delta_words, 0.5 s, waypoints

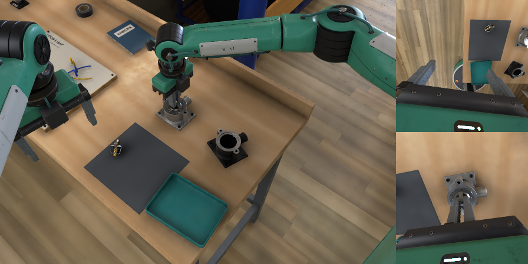R -65 757 634, -1 100 -1, 63 1 77, 8. L -247 528 359, 0 100 0, 75 0 66, 110. Camera 823, 0 82 57, 100 0 0

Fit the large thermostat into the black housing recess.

R right 27 up 53 near 22 tipaway 0 close 8 L tipaway 0
